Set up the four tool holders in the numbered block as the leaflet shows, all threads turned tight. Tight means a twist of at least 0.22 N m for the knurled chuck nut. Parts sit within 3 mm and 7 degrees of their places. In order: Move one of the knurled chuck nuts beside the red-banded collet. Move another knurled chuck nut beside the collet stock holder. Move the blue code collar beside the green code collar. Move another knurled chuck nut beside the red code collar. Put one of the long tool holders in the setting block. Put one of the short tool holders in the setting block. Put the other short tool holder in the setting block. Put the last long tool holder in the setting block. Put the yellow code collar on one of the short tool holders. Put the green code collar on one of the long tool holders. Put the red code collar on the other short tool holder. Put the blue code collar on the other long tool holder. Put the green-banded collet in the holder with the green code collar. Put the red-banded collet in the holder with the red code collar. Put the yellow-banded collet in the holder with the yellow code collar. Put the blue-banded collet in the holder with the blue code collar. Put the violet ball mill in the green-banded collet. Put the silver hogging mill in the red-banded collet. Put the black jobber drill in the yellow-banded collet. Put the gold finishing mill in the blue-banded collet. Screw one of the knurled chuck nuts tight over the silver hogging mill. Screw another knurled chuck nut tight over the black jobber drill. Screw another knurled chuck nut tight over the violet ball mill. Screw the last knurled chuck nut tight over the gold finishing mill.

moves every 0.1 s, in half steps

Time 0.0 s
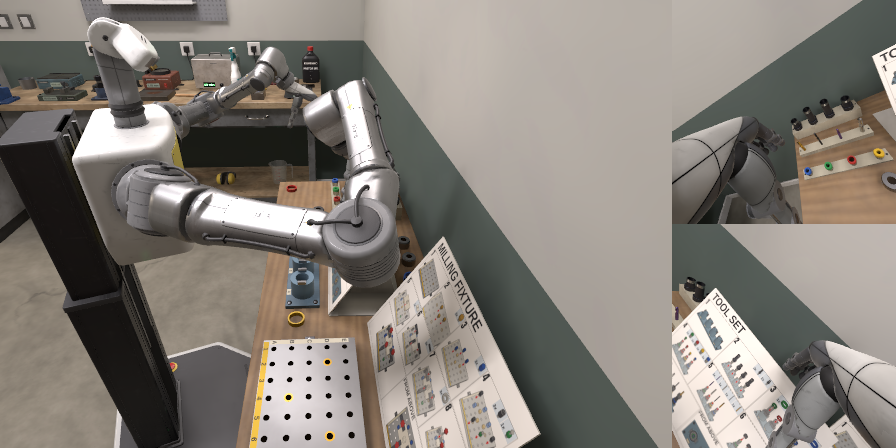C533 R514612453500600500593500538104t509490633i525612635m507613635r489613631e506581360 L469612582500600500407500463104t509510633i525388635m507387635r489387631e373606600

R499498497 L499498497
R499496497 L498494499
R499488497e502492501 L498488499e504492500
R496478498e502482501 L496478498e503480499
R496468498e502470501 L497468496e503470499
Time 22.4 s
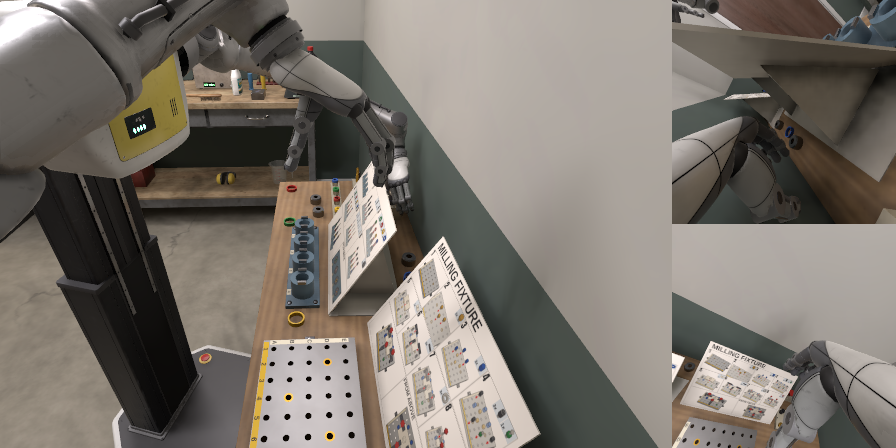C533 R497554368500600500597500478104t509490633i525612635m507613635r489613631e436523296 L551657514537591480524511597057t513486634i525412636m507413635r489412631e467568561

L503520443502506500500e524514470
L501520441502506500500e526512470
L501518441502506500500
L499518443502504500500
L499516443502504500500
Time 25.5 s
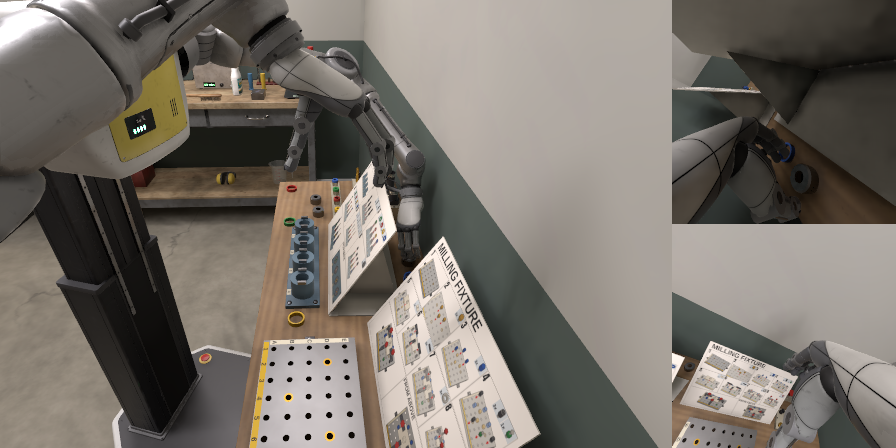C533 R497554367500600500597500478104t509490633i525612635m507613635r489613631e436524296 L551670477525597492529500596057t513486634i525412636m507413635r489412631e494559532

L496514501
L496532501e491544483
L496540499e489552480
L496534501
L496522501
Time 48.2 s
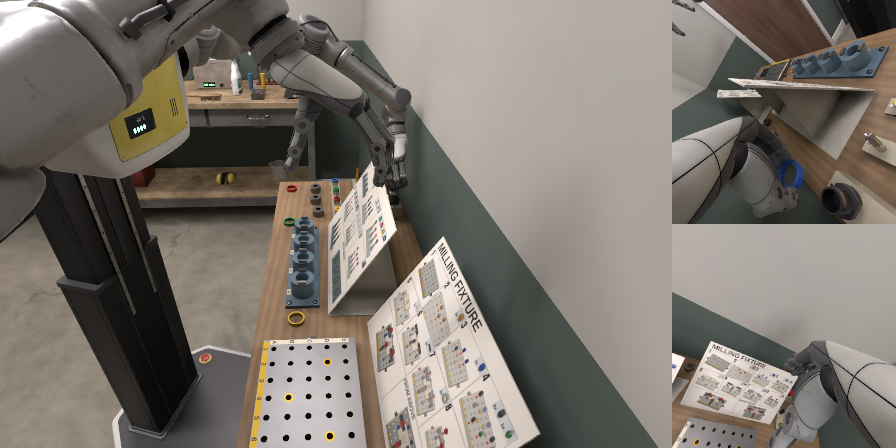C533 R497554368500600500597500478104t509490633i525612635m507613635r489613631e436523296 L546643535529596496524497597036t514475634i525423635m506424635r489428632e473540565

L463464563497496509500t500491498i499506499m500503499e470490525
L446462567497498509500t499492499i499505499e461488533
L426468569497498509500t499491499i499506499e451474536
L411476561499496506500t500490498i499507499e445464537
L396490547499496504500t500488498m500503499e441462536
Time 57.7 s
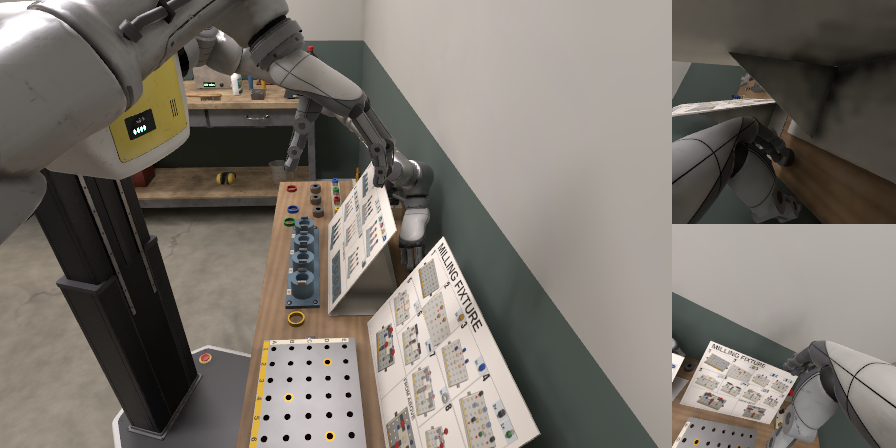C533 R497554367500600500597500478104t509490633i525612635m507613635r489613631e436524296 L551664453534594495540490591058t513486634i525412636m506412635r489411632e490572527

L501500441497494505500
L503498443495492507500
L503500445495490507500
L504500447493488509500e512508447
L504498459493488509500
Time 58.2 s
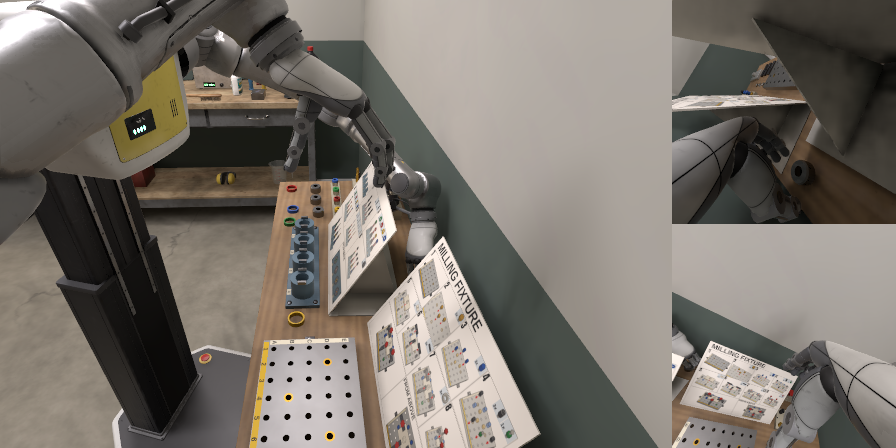C533 R497555367500600500597500478104t509490633i525612635m507613635r489613631e436524296 L552665436528596494533496594058t513486634i525412636m506412635r489411632e493575516

L504496473495492507500
L500498488496496503500
hold
hold
hold
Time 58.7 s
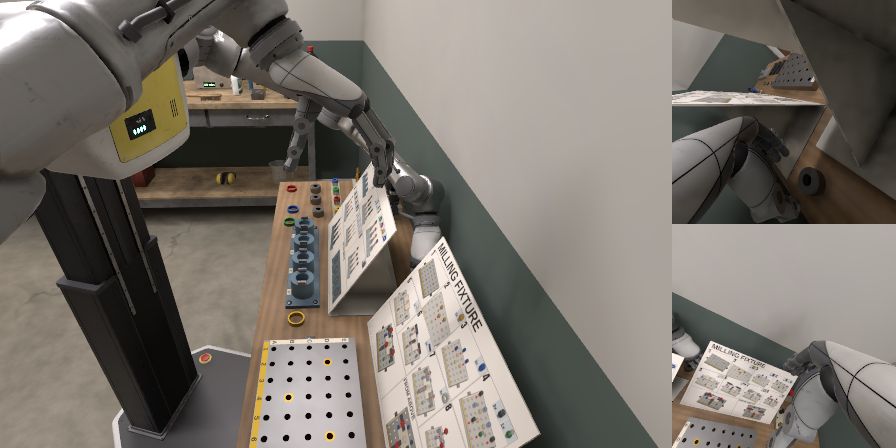C533 R497554367500600500597500478104t509490633i525612635m507613635r489613631e436524296 L553665432525597492529500596058t513486634i525412636m506412635r489411632e493576512

hold
hold
L499498504
hold
hold
hold
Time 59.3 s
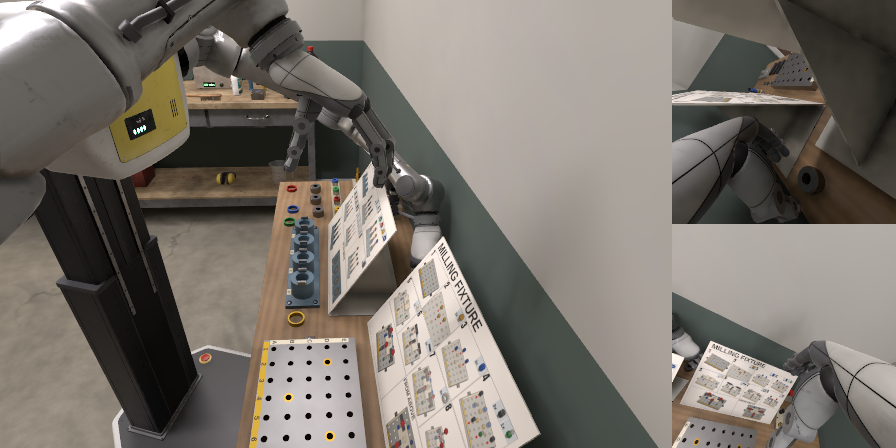C533 R497555367500600500597500478104t509490633i525612635m507613635r489613631e436524296 L553665432525597492529500596058t513486634i525412636m506412635r489411632e493576512

L496498501e506492489
Le518470485
Le527454479
Le530450473
Le525452470
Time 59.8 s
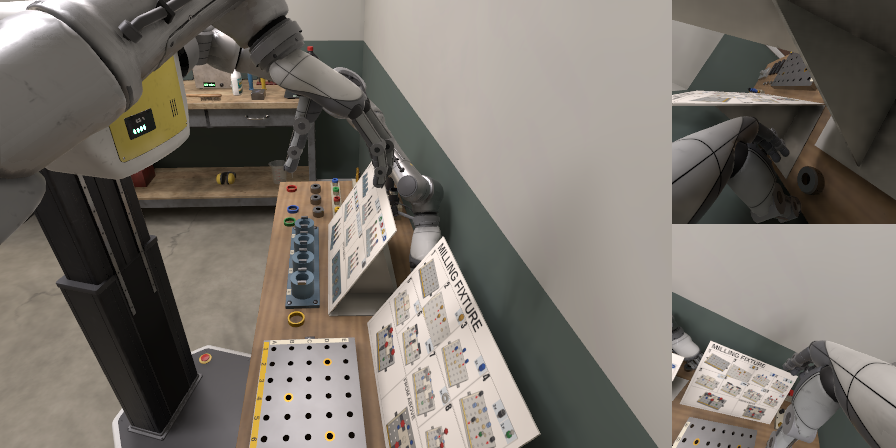C533 R497555367500600500597500478104t509490633i525612635m507613635r489613631e436524296 L553665432525597492529500596058t513486634i525412636m506412635r489411632e498567510

Le523456466
Le520462462
Le516468461
hold
L496496501e503498483
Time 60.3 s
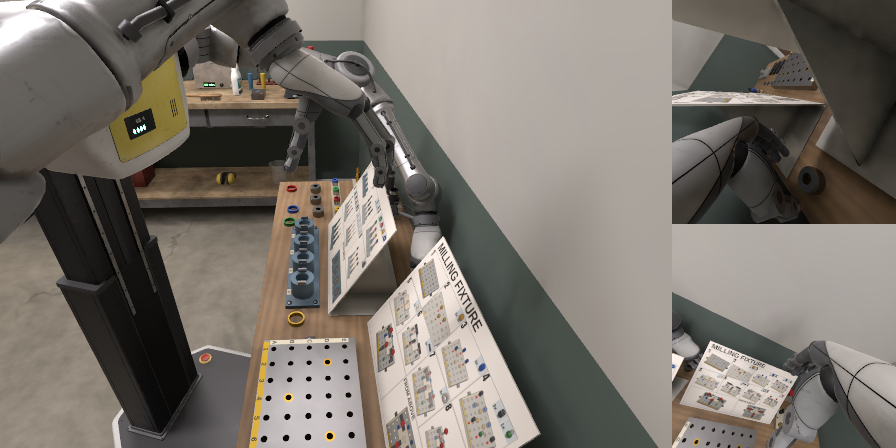C533 R497555367500600500597500478104t509490633i525612635m507613635r489613631e436524296 L553665432525596492529500596058t513486634i525412636m506412635r489411632e503556503

Le500502490
hold
hold
L496514501
L496532501
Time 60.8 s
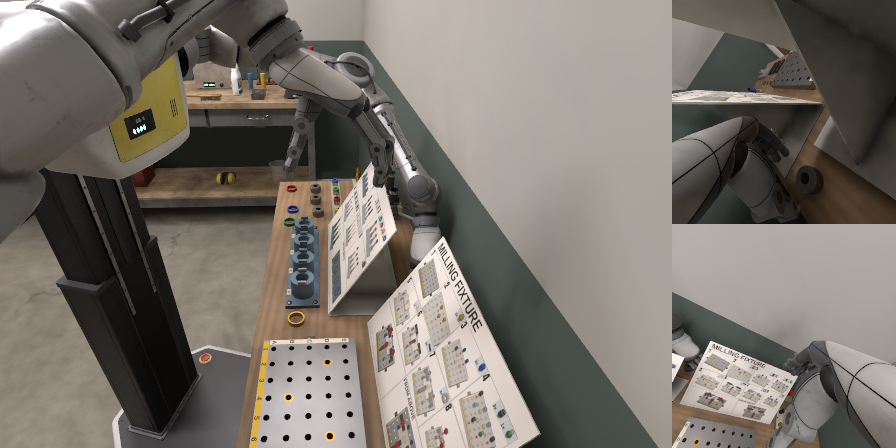C533 R497554367500600500597500478104t509490633i525612635m507613635r489613631e436524296 L553667432525597493529500596058t513486634i525412636m506412635r489411632e503557502

L496544501
L498544500
L496542501
L494534501
L496518501
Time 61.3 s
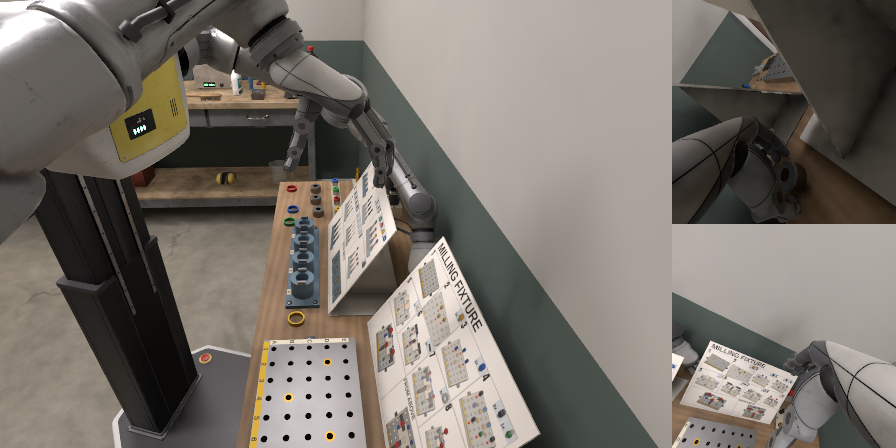C533 R497555367500600500597500478104t509490633i525612635m507613635r489613631e436524296 L553678432525597492529500596058t513486634i525412636m506412635r489411632e499569498

hold
hold
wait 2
L498500502t500497500i500502500m500501500r500502500
L498502502t501494500i500505500m500505500r500505500
Lt501491500i500509500m500508500r500509500
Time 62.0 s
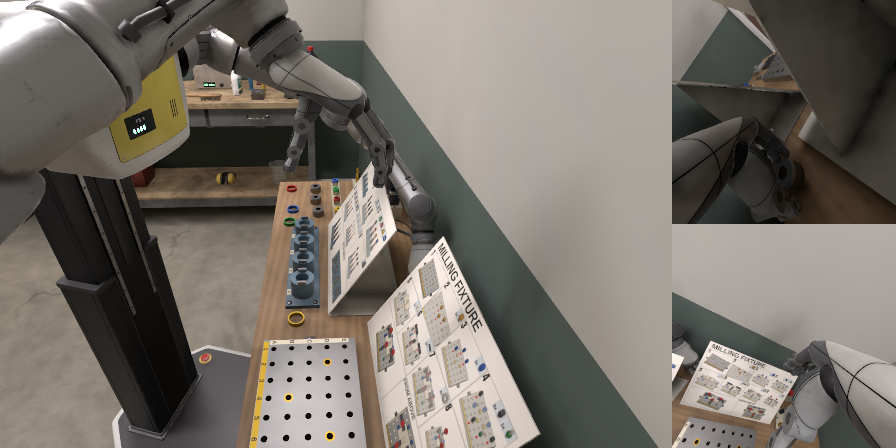C533 R497555367500600500597500478104t509490633i525612635m507613635r489613631e436524296 L553679432525597493529500596056t513485634i525413636m506413635r489412632e498571497

L496498501t502490500i500510500m500510500r500510500
Lt502490500i500511500m500511500r500511500e501500484
Lt501492500i500506500m500506500r500506500
Lt500498499i499503499m500500499r500505500
Lt501488497i499506498m500501499
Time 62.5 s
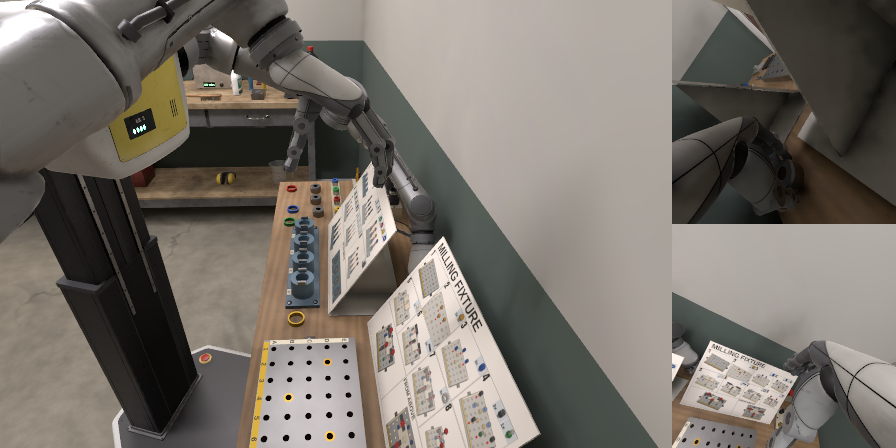C533 R497555367500600500597500478104t509490633i525612635m507613635r489613631e436524296 L553679432525597492529500596037t514477635i525424636m506423635r489427632e498570496

L498494502t502480495i498511497m500504499
L496476503t502478494i499513497m500506499
L495454507502502498500t502478494i499515496m500508498
L493444517503506493500t502478494r500502500
L491448530504510489500t501479494i498516496
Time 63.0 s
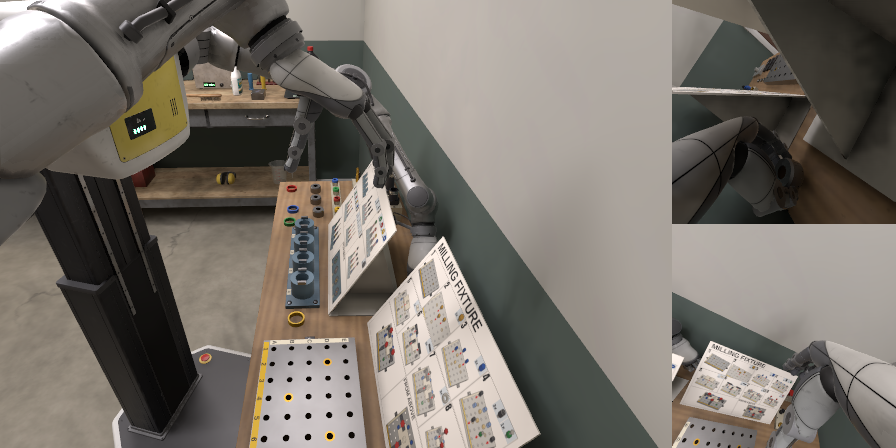C533 R497555367500600500597500478104t509490633i525612635m507613635r489613631e436524296 L553672434527596493531498595034t515474634i526424636m507423635r489429632e501562501

L488460540504510489500t501479494
L490468548505510491500t502478494
L490478554503510493500t502478494
L491484558503510495500t502478494e494488541
L491490560503508495500t502478494i498515496e492492540
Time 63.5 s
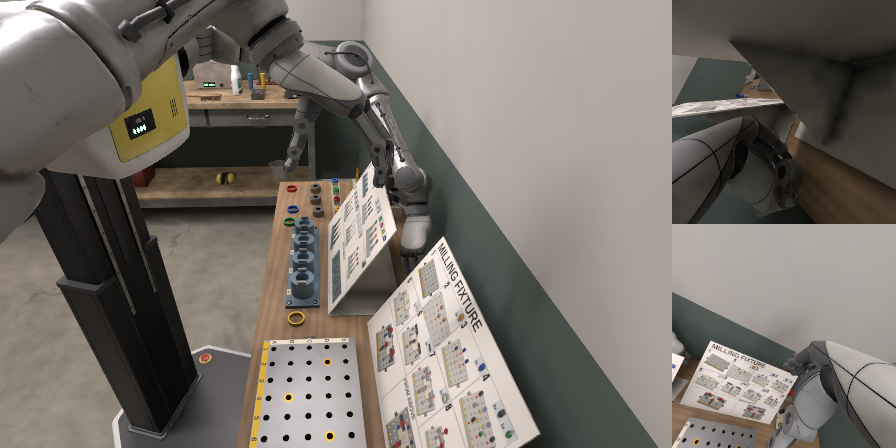C533 R497555367500600500597500478104t509490633i525612635m507613635r489613631e436524296 L551665446534594494539492592034t515474634i526424636m507423635r489430632e502551514

L493492560503508495500t502478494e492496536
L493496560502506498500t502478494e488506538
L495498559502506498500t502478494e484506539
L494500562t501478494e486512537
L495498559500504498500t501478494e484512537
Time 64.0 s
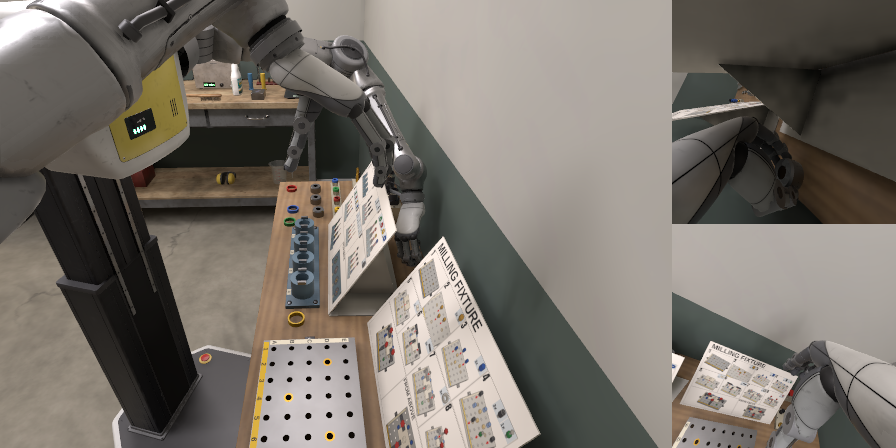C533 R497554367500600500597500478104t509490633i525612635m507613635r489613631e436524296 L550664462536593493543489589034t515474634i526424636m507423635r489430632e499550525

L493500560500504498500t501478494e482514537
L495500559t501478494e479510536
L495500559t501478494e483514531
L497498559498500498500t501478494e481512531
L496496561t501478494
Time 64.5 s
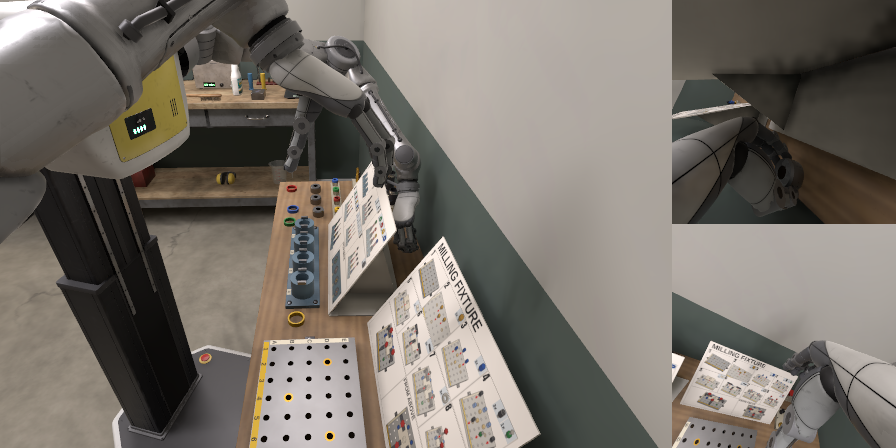C533 R497555367500600500597500478104t509490633i525612635m507613635r489613631e436524296 L550665478537592492545489589034t515474634i526424636m507423635r489430632e494552536

L497492559t501478494
L497490559498496500500t501479494
L497488559498494500500t501479494
L499484557498492500500t501478494
L499482557500492500500t501479494e486492525
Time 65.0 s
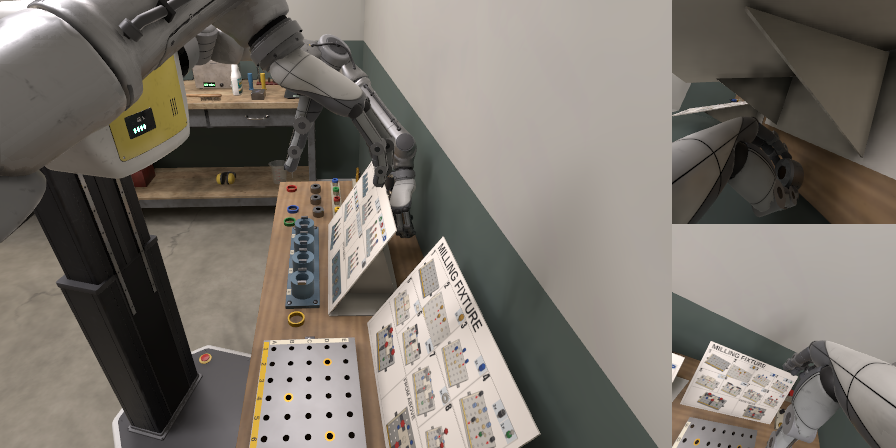C533 R497554368500600500597500478104t509490633i525612635m507613635r489613631e436524296 L550663493538592492542491590034t515474634i526424636m507423635r489430632e488552546

L499478557500492500500t501479494m500508497e489490522
L499476557500490500500t501479494e486488525
L497474557498488502500t501479494e484488525
L497472555498490502500t501478495e483486523
L497470555500490502500t501478495e483486523
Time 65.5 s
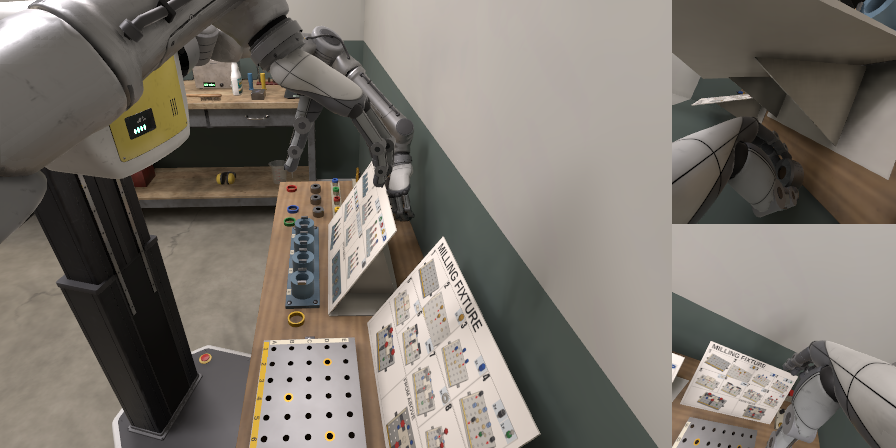C533 R497554368500600500597500478104t509490633i525612635m507613635r489613631e436524296 L550657509537593494534492594034t514474634i526424635m507423635r489430632e483547554

L495470556501490504500t501478495e485484521
L493468556499492506500t502478494
L493464556499492506500t502478494e479494524
L491464558499492506500t502478494
L489466558499494506500t502478494
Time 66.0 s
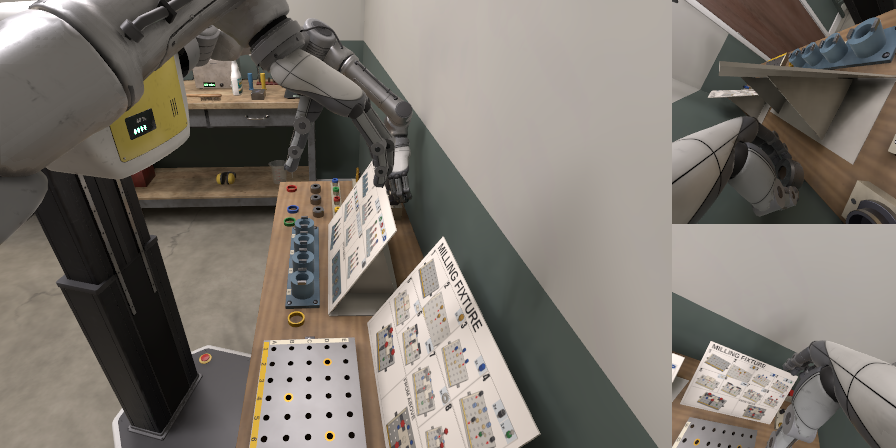C533 R497555368500600500597500478104t509490633i525612635m507613635r489613631e436524296 L549649524533594497526494596034t514475634i526424635m507424635r489430632e477543561

L485464557497496507500t502478494
L483464557497496507500t502478494
L477464558499496508500t502478494
L471464559499496508500t502478494e484476515
L454462566497496509500t502478494m499508498
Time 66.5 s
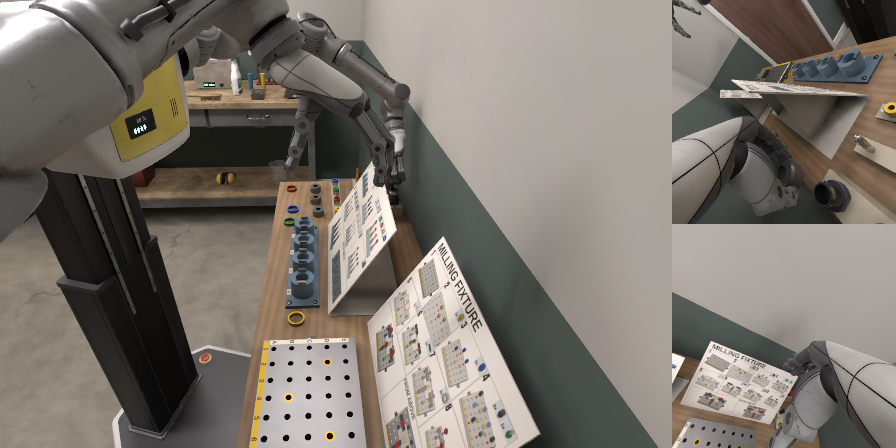C533 R497554368500600500597500478104t509490633i525612635m507613635r489613631e436524296 L544641540527596496523497597034t514475634i526424635m507424635r489430632e471538567

L436462571497496509500t502478494
L415472566497494509500t502478494
L402482558499494504500t502478494
L394494547498494502500t502478494e439462534
L389504538500494500500t501478494e444462529
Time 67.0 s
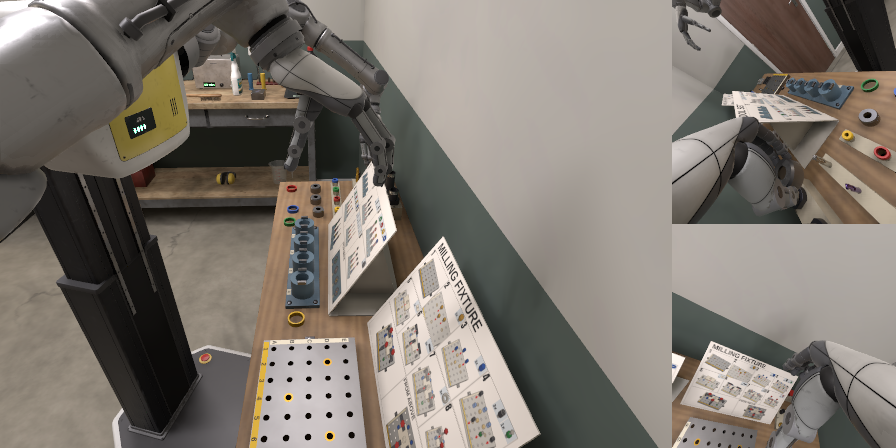C533 R497554368500600500597500478104t509490633i525612635m507613635r489613631e436524296 L523635557523597495518500598034t514475634i525424635m506424635r489430632e455528577

L387514530500494500500t501478494e445464523
L388518524500494500500t501478494
L398520520500494500500t501478494
L408522519500492500500t501478494
L417524515498494500500t501478494e461498512
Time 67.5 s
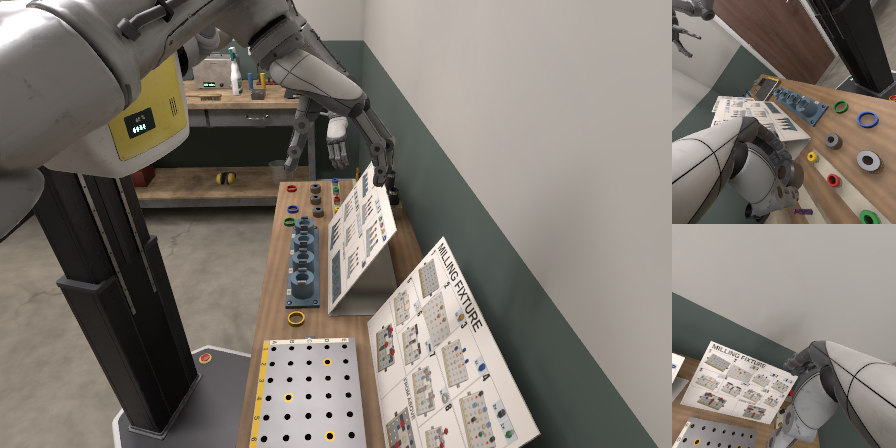C533 R497554368500600500597500478104t509490633i525612635m507613635r489613631e436524296 L496641564524597498512500599034t514475634i525424635m506424635r489430632e442520582

L423524512498494500500t501478494e456510515
L427524512500494500500t501478494e452512516
L429524509500494500500t501478494e450516516
L425528512500494500500t501478494e448518514
L421532513500492500500t501478494e446524515
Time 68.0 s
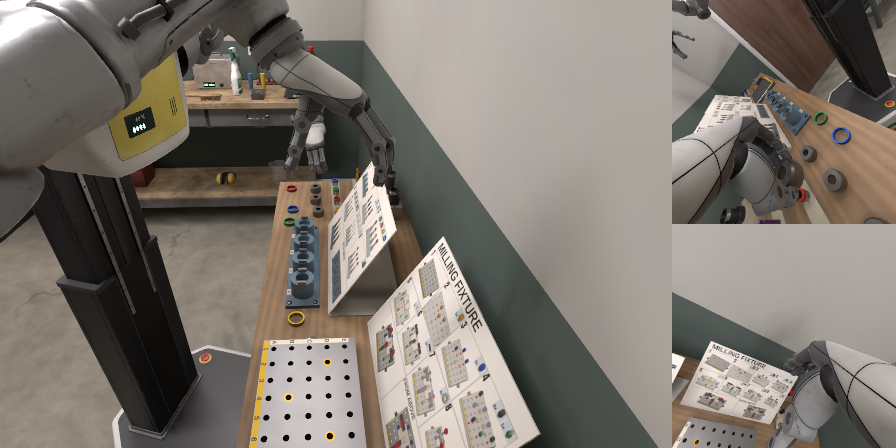C533 R497554368500600500597500478104t509490633i525612635m507613635r489613631e436524296 L478648567524597498506500600034t514475634i525424635m506424635r489430632e430523586

L417540511500492498500t501478494e439528514
L409552513500490498500t501478494e433542515
L413570514500492498500t501478494e425564514
L427584512502494500500t501478494e418590507
L448586506502494500500t501478494e427598500
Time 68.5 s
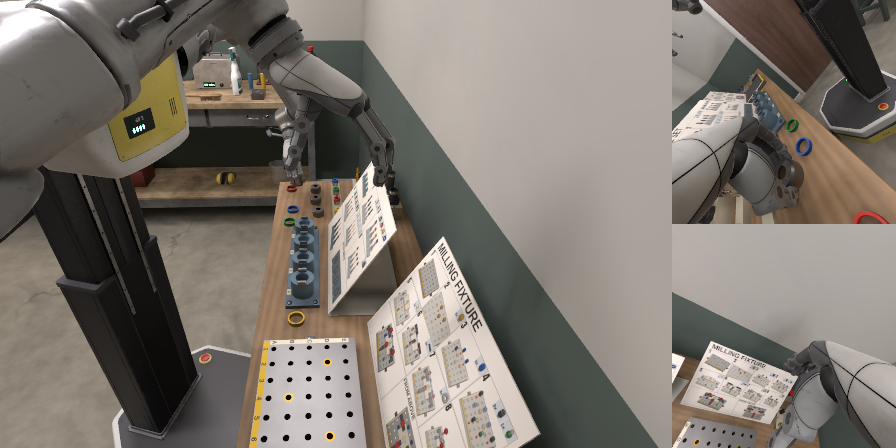C533 R497554368500600500597500478104t509490633i525612635m507613635r489613631e436524296 L457664571525597500499500600034t514475634i525424635m506424635r489430632e411537590

L474574502t501478494i498514497e446590492
L492554499t501478494e468570491
L499534496t501478494e480546491
L499518496t501478494e489528494
L498508498t501478494e489518496
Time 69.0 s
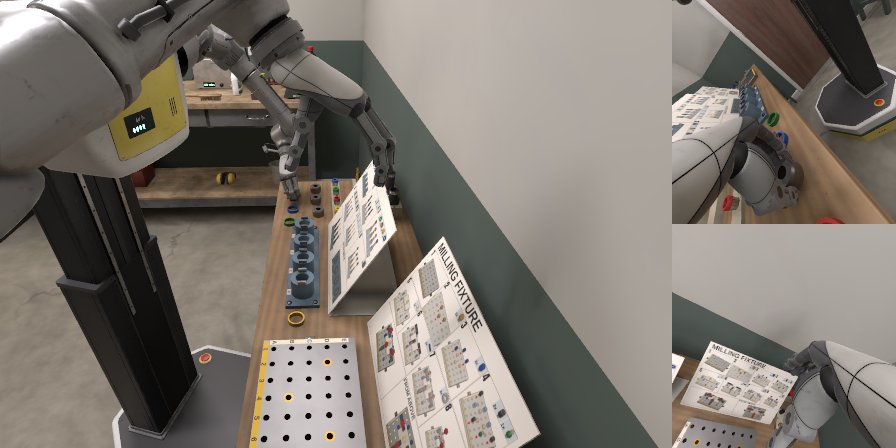C533 R497554368500600500597500478104t509490633i525612635m507613635r489613631e436524296 L454677572526597500498500600034t514475634i525424636m506424635r489430632e402553588

L496504501t501478494
L496500499t500478494
Lt500478494
Lt500478494
Lt500478494
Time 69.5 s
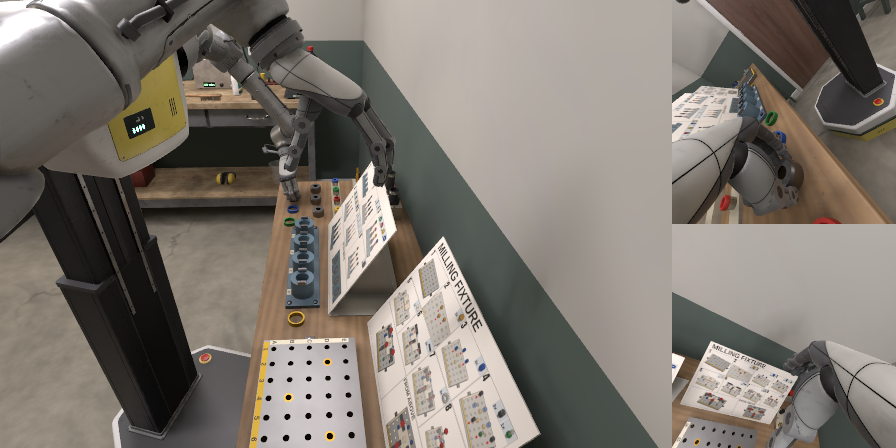C533 R497554368500600500597500478104t509490633i525612635m507613635r489613631e436524296 L454679572525597501497500600034t514475634i525424636m506424635r489430632e401554588

Lt500478494
Lt500478494
Lt500478494
L499496496t500478494
Lt500478494
L498498498t500478494
Lt500478494
Lt500483496i499511497m500506498
L498498498t500494499i500504499m500502499
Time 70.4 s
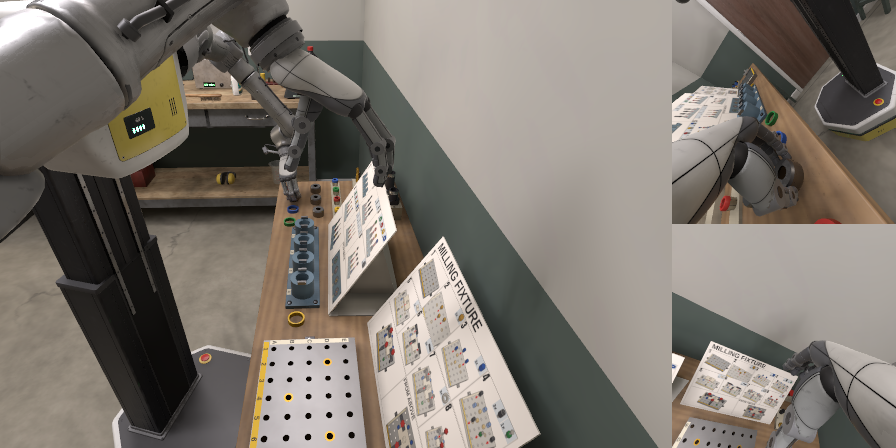C533 R497554368500600500597500478104t509490633i525612635m507613635r489613631e436524296 L454679572526597501497500600034t514475634i525424636m506424635r489430632e401554588

L498498498500498500500t500501500i500499500m500499500
Lr500499500
Li500499500m500499500r500498500
L498496498t500501500i500499500m500499500
L498488498t500502500i500497500m500497500r500496500
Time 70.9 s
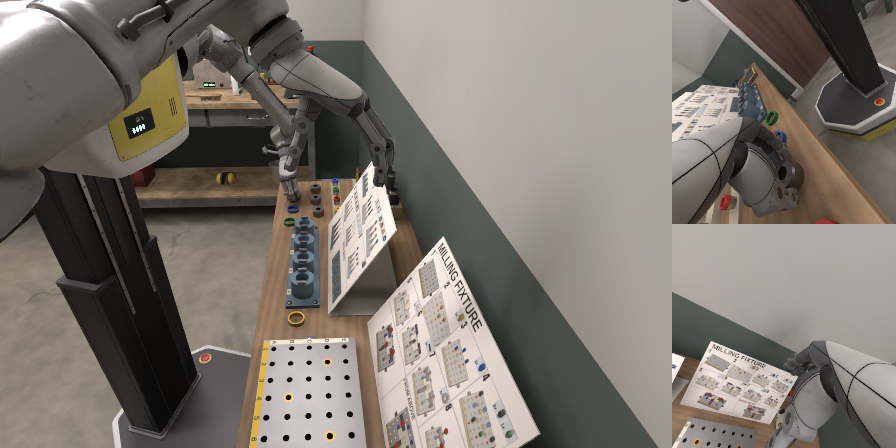C533 R497554368500600500597500478104t509490633i525612635m507613635r489613631e436524296 L454679571525597501497500600038t514477634i525422636m506422635r489429632e401554588

L500466498500498500500t499506500i500494500m500494500r500492500
L500442498500494502500t499508500i500492500m500491500r500488500e485454508
L500432498499482504500t499508500i500492500m500491500r500487500e489436510
L504430499499470508500m500495500r500490500e489436508
L512430498498464511500m500499500
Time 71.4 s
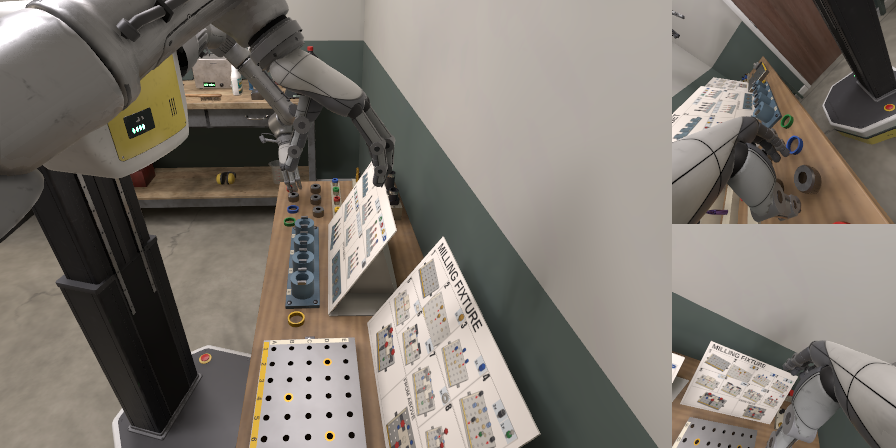C533 R497554368500600500597500478104t509490633i525612635m507613635r489613631e436524296 L455665572522598504484499599058t513486634i525412636m506411635r489413632e399541590

Re502502502 L516432497497462509500e494438503
Re502504502 L523434494495462509500e496444501
L527438490495462509500e500450500
L533446479495462509500e508454499
L536460470495464507500e520464499
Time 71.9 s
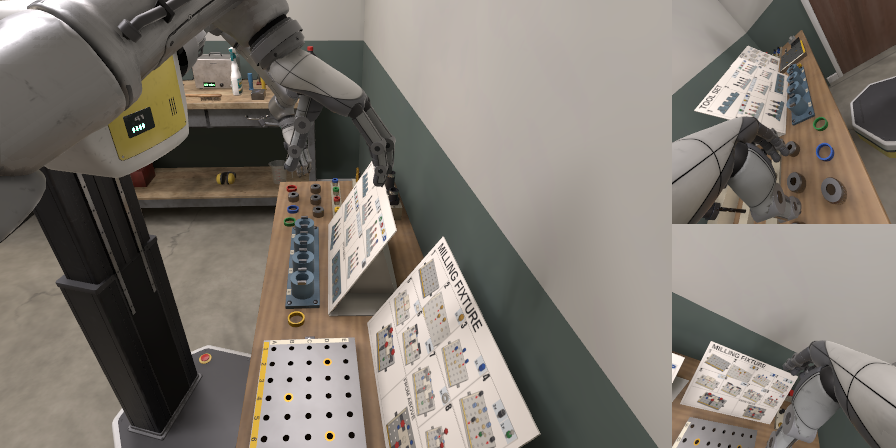C533 R497554368500600500597500478104t509490633i525612635m507613635r489613631e436524296 L461649570511599506452500588059t512487634i525411636m506411635r489411632e399526590

L532484471497472505500e526484500
L521502476496482503500e524498500
L508506487e518508501
L501502496500498500500e510504500
Le500502500
